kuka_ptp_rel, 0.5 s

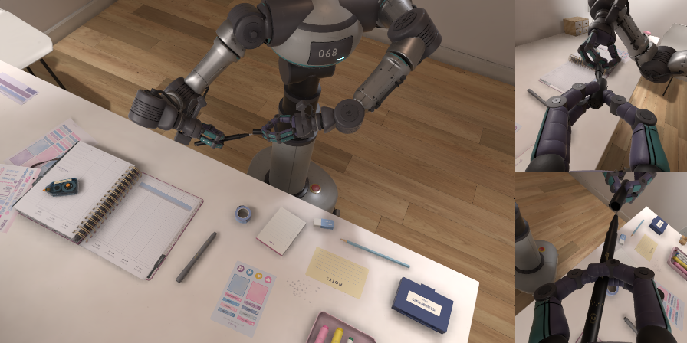R joints 13 48 -146 99 109 113 -169, 276 -307 189, 25 83 -50, 92 -4 39, 0, tips 0 -7 85, 8 -5 80, -8 8 86. L joints 112 -12 52 71 51 -40 -28, 298 -220 218, -26 -93 -25, -96 27 0, 2, tips 0 6 94, 8 -7 96, -8 -7 97. Torso joints 250. Camera 809 -414 825, -55 19 -81, 29 96 3

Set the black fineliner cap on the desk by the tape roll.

R: PTP_REL {A1 -1.93, A2 2.17, A3 -0.46, A4 -0.75, A5 1.67, A6 -1.91, A7 -1.44}
L: PTP_REL {A1 1.23, A2 2.76, A3 -0.33, A4 2.58, A5 -0.33, A6 -0.79, A7 -0.30}
L: GRIP(0.0)
